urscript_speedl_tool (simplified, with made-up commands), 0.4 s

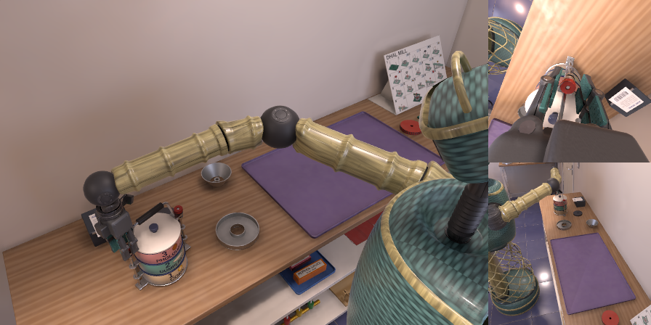R -364 879 679, 0 100 0, -79 0 61, 37. Base. Camera 1087, -2 65 76, 100 3 0

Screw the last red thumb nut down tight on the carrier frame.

speedl(in_tool([-0.011, -0.002, -0.001, -0.01, 0.00, -0.47]), a=5)
rq_move(255)
set_base([0.000, 0.000, 0.000])
